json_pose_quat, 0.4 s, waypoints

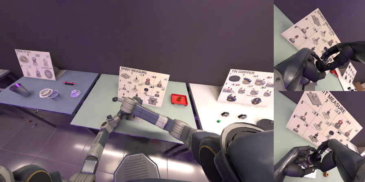R 465 -48 120, 0 0 -100, 87 -49 0, 34, tips 14 22 125, 24 71 126, 6 71 126, -10 42 58, -22 40 53. L 464 -45 96, -1 -100 0, -100 1 -1, 27, tips 16 -18 124, 16 -75 126, 7 -45 62, -10 -43 56, -22 -42 50. Base. Head -9 50. Camera 110 -10 730, 64 -10 -76, -15 -99 0
{"right": {"position": [0.465, -0.048, 0.120], "rotation": [0.000, -0.863, -0.505, 0.002], "gripper": 0.034, "thumb": [0.014, 0.022, 0.125], "index": [0.024, 0.071, 0.126], "middle": [0.006, 0.071, 0.126], "ring": [-0.010, 0.042, 0.058], "little": [-0.022, 0.040, 0.053]}, "left": {"position": [0.464, -0.045, 0.096], "rotation": [0.501, 0.497, -0.504, 0.499], "gripper": 0.027, "thumb": [0.016, -0.018, 0.124], "index": [0.016, -0.075, 0.126], "middle": [0.007, -0.045, 0.062], "ring": [-0.010, -0.043, 0.056], "little": [-0.022, -0.042, 0.050]}, "base": [0.000, 0.000, 0.000], "head": [-0.151, 0.868]}

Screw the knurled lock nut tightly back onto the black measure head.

{"right": {"position": [0.465, -0.048, 0.122], "rotation": [0.001, -0.563, -0.827, 0.001], "gripper": 0.035, "thumb": [0.015, 0.021, 0.125], "index": [0.024, 0.072, 0.126], "middle": [0.006, 0.072, 0.125], "ring": [-0.010, 0.041, 0.063], "little": [-0.022, 0.040, 0.058]}, "left": {"rotation": [0.501, 0.497, -0.504, 0.498], "gripper": 0.013, "thumb": [0.016, -0.035, 0.121], "index": [0.016, -0.057, 0.122], "middle": [0.007, -0.044, 0.063], "little": [-0.021, -0.042, 0.050]}, "head": [-0.153, 0.868]}
